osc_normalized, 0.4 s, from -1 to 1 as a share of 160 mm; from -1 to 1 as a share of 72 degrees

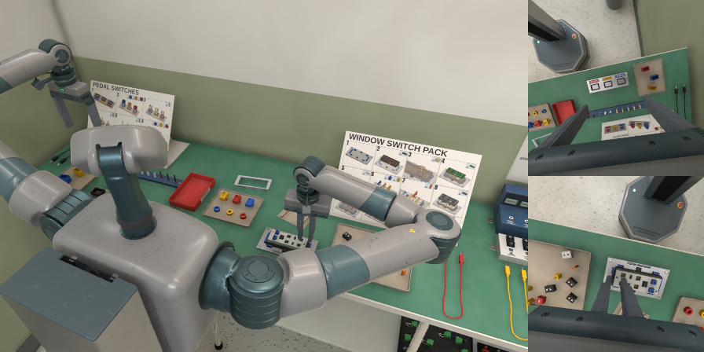R 475 -201 74, 0 0 -100, -13 99 0, 21. L 436 587 301, 0 0 -100, 0 100 0, 128. Base. Camera -295 -442 992, 69 34 -64, 42 -91 -3

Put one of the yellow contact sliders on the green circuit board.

[0.167, -0.673, -0.022, 0.000, -0.003, 0.076, 0.67, 0.000, 0.000, 0.000, 0.000, 0.000, 0.000, -1.00, 0.000, 0.000, 0.000]
